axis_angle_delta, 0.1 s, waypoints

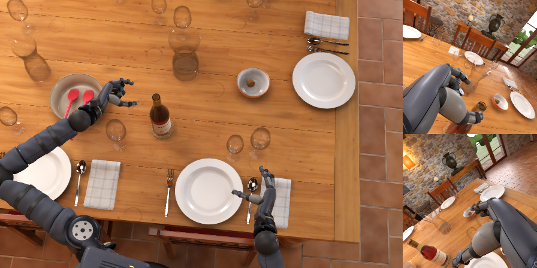R 585 34 407, -1 92 -38, 100 1 0, 96, tips 15 -13 123, 21 106 124, 4 107 125, -12 106 122, -27 102 104. L 485 539 382, 78 -42 -46, -47 -88 0, 42, tips 15 -8 124, 15 -86 125, 6 -43 75, -10 -40 66, -22 -39 60. Camera 166 -231 2056, 23 28 -93, 77 -64 0

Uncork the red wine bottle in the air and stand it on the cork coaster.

done
